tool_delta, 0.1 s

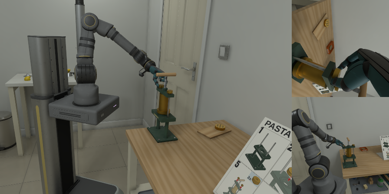R 90 253 1018, 5 61 -79, 100 0 6, 10, tips 11 23 104, 13 55 105, 5 37 56. Base. Camera 503, 1 30 95, 100 -5 0

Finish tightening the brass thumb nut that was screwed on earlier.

R499500499517500513490t509545471i511454466m500500499 B500500500
